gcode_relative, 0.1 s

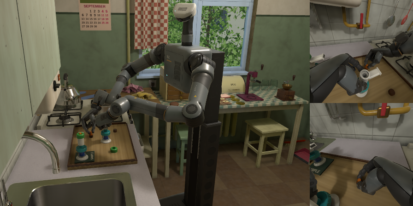R 603 -75 49, -5 63 -78, 96 -19 -21, 0, tips 15 36 123, 24 57 124, 6 44 68, -13 40 60. L 543 18 116, -29 -57 -77, -95 30 13, 11, tips 15 -27 123, 25 -63 124, 6 -45 64, -14 -43 57. Camera 864 1374 726, -39 -86 -33, -91 41 2

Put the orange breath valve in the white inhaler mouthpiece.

T1 M100 (middle) 0.0 0.0 -1.8
T1 M100 (ring) 0.0 1.0 -0.8
T2 G91 G1 X-0.2 Y0.1 Z-4.7 A0.0 B0.0 C0.0 S0.0
